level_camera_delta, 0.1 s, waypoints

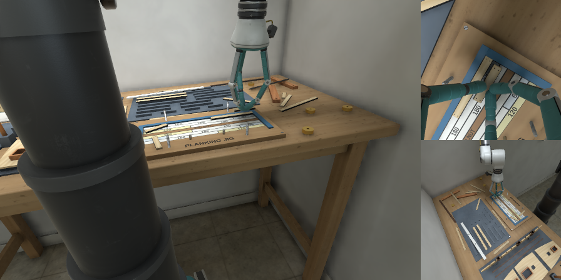R 78 202 535, -4 100 8, 21 9 -97, 2, tips 0 -14 198, 4 2 199, -4 2 199. Base. Camera 1070, -3 49 87, 100 6 0

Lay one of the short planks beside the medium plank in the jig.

R499517500498500500505t500510497i484491493m515491493 B501500500
